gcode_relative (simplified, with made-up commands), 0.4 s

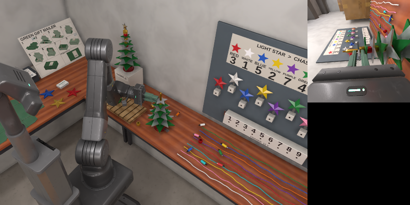R 491 -55 208, 17 -98 -1, 0 1 -100, 13. Base. Camera -365 -581 1112, 62 39 -68, 53 -85 0

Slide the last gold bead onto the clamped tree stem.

G91 G1 X-4.3 Y29.4 Z-1.1 A1.5 B3.4 C1.1 S13.0
